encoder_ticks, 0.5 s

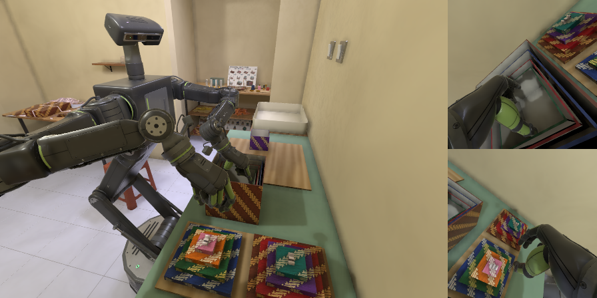R joints 101 84 -89 115 -104 69 -146, 454 -383 238, -1 0 -100, 100 0 -1, 38, tips 15 20 124, 24 74 126, 6 73 125, -10 40 66, -22 39 60. L joints 86 -1 -98 91 49 -87 97, 466 -112 109, 0 2 -100, -100 0 0, 67, tips 15 9 123, 15 -102 125, 6 -44 75, -10 -40 66, -21 -38 55. Torso joints 412. Base. Camera 574 -729 581, -22 85 -47, 97 25 0
3193,3000,1039,3360,868,2834,389,38,15,20,124,24,74,126,6,73,125,-10,40,66,-22,39,60,3027,2032,933,3086,2603,1061,3148,67,15,9,123,15,-102,125,6,-44,75,-10,-40,66,-21,-38,55,412,0,0,2048

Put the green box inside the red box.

3192,3000,1038,3360,867,2832,389,38,15,21,124,24,74,125,6,73,125,-10,41,66,-21,39,60,2988,2036,961,3085,2565,1040,3127,75,16,15,122,14,-107,123,7,-44,75,-10,-40,67,-21,-38,55,413,0,0,2048
